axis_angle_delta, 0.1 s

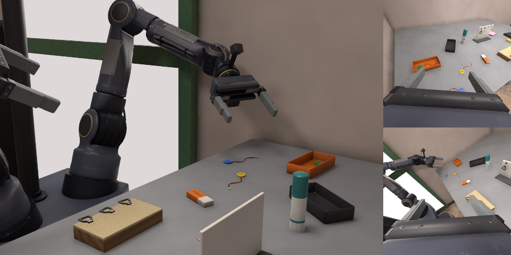R 384 -275 233, 23 85 -48, 83 -42 -35, 110. L 527 208 114, 72 -51 -48, -59 -80 -4, 110. Camera 936 -723 340, -51 82 -25, 85 53 1

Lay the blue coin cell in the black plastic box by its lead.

right position: 0.0 0.0 0.0; rotation: -0.31 -0.83 0.47 0.1
left position: -1.4 0.4 -3.9; rotation: 0.44 0.72 -0.55 10.5
